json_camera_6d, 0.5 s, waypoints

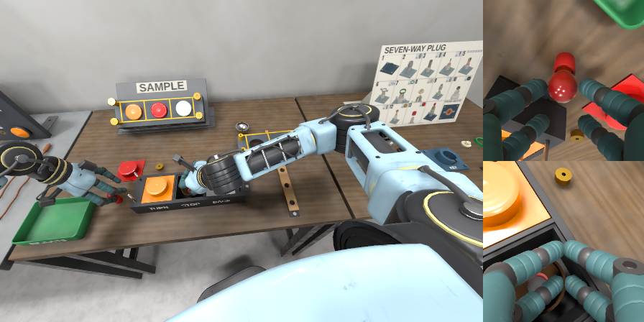R -158 53 560, -55 11 83, 42 -82 39, 0, tips 18 -6 130, 19 7 130, -19 8 131, -19 -7 131. L -375 84 532, 28 41 87, -68 -56 48, 27, tips 19 21 131, 19 -22 131, -19 -21 131, -19 22 130. Base. Camera 532, 0 -60 -80
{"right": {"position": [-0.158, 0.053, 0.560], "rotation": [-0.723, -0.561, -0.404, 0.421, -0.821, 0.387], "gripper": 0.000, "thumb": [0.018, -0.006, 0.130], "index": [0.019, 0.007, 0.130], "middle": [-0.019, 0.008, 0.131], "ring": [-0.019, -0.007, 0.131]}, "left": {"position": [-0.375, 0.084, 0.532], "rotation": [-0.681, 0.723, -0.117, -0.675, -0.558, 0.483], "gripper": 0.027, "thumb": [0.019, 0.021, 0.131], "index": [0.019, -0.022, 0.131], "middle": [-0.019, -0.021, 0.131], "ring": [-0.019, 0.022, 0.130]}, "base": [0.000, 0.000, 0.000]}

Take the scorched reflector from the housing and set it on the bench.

{"right": {"position": [-0.158, 0.026, 0.524], "rotation": [-0.722, -0.561, -0.405, 0.421, -0.821, 0.387], "gripper": 0.000, "thumb": [0.018, -0.005, 0.130], "index": [0.019, 0.004, 0.129], "middle": [-0.019, 0.003, 0.129], "ring": [-0.019, -0.002, 0.128]}, "left": {"position": [-0.375, 0.084, 0.532], "rotation": [-0.681, 0.723, -0.117, -0.675, -0.558, 0.483], "gripper": 0.023, "thumb": [0.019, 0.019, 0.131], "index": [0.019, -0.021, 0.131], "middle": [-0.019, -0.012, 0.131], "ring": [-0.019, 0.016, 0.131]}, "base": [0.000, 0.000, 0.000]}
